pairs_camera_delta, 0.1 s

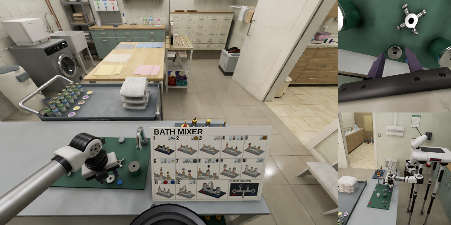R -248 267 543, 0 75 66, 89 -30 33, 48. Base. Camera 1461, 0 -75 -66

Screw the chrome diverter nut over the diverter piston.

position x=+0 y=+11 z=+10 rotation rx=+0.1 ry=-0.1 rz=+0.1 | base forward=+0 left=+0 turn_left=+0.0
